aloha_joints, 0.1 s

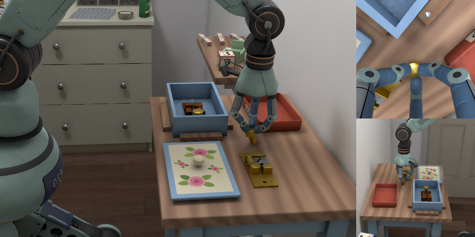R joints -1 24 93 -1 51 -19, 504 4 42, 0 -1 -100, 94 34 0, 12, tips 0 -16 145, 12 5 144, -11 8 144. Torso joints 149. Base. Camera 346 -911 541, -1 88 -47, 100 3 2
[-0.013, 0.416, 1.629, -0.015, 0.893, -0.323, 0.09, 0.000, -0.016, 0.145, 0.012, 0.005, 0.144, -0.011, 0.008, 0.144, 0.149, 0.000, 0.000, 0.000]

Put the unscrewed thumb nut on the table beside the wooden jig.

[0.004, 0.450, 1.575, 0.028, 0.960, -0.366, 0.00, 0.000, 0.000, 0.136, -0.008, -0.005, 0.131, 0.009, -0.005, 0.129, 0.149, 0.000, 0.000, 0.000]
